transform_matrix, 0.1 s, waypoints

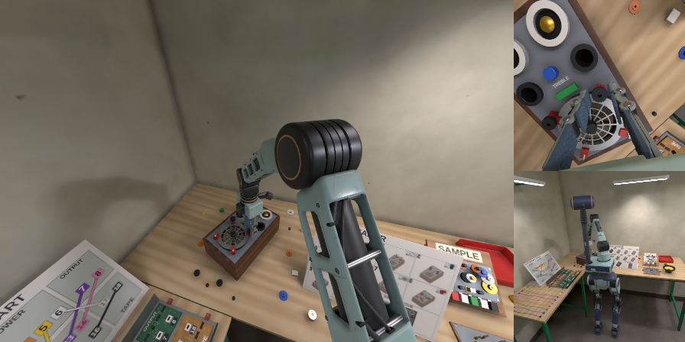R 442 320 955, 0 0 -100, -63 -78 0, 33. Base. Head 17 35. Camera 4 160 1576, 79 23 -57, 29 -96 0
matrix: 0.778 -0.628 0.000 0.442 -0.628 -0.778 0.000 0.320 0.000 0.000 -1.000 0.955; gripper: 0.033
base: 0.000 0.000 0.000
head: 0.289 0.603

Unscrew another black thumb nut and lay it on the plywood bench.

matrix: 0.021 -1.000 0.000 0.443 -1.000 -0.021 0.002 0.319 -0.002 0.000 -1.000 0.955
base: 0.000 0.001 0.000
